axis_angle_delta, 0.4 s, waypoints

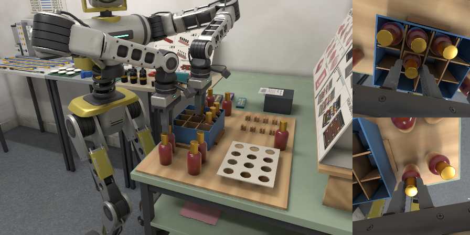R 394 -39 96, 0 0 -100, 38 -93 0, 21. L 375 134 101, -1 0 -100, 38 -93 0, 35. Base. Camera 960 -537 478, -66 62 -42, 69 72 -3

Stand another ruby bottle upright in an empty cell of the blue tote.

right position: 0.0 0.1 6.6; gripper: 0.0
left position: -1.8 2.4 4.5
base: 0.0 0.0 0.0
